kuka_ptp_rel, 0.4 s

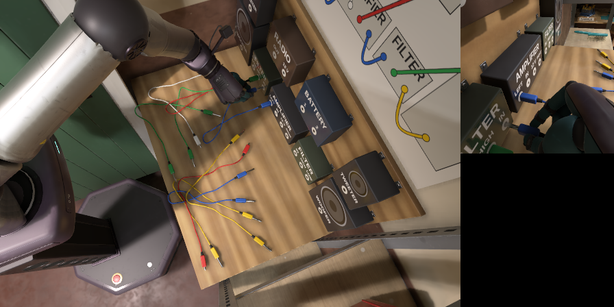R joints -18 70 18 79 89 -64 15, 655 145 116, 65 1 -76, 1 -100 0, 2, tips 16 33 125, 16 57 126, 7 45 62, -10 43 56, -22 41 51. Torso joints 839. Base. Camera 404 -233 892, 15 27 -95, 92 -38 4

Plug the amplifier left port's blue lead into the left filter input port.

PTP_REL {A1 0.12, A2 0.02, A3 -0.09, A4 0.03, A5 -0.30, A6 0.34, A7 -0.31}
GRIP(0.0)
SET_thumb({thumb_x 0.0, thumb_y 1.6, thumb_z -0.8})
SET_index({index_x 0.9, index_y -1.9, index_z -1.4})
